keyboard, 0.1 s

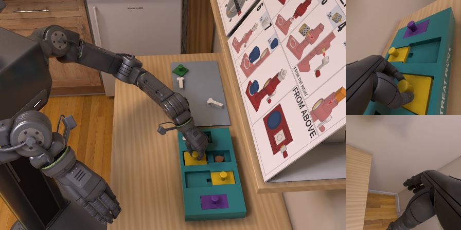R -158 679 358, 0 100 0, 87 0 -49, 81, tips 13 -10 103, 18 89 104, 3 90 105, -11 90 102, -24 88 86. L 75 1037 712, 2 100 -2, -78 3 63, 6, tips 13 -26 104, 13 -53 105, 6 -37 55, -8 -35 49, -18 -34 45. Base. Camera 1093, 0 76 65, 100 0 0

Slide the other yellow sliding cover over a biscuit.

L> d12 w1 x6
